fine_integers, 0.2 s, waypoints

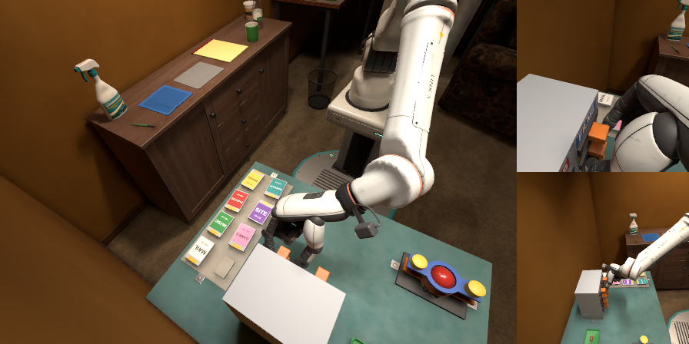R 770 92 160, 50 5 -86, 10 -100 0, 22, tips 21 36 176, 22 97 178, 9 62 105, -14 57 94, -30 55 84. Base. Camera 939 200 719, -46 -43 -78, -61 79 -7
77045,9239,15963,-30046,-1462,-8124,2161,2142,3625,17620,2179,9675,17788,892,6157,10486,-1393,5723,9383,-3018,5541,8433,0,0,0

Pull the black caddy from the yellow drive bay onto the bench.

77058,9231,15966,-30035,-1461,-8147,1619,2142,4024,17620,2179,9277,17787,882,6180,10523,-1399,5735,9337,-2984,5532,8432,7,4,0
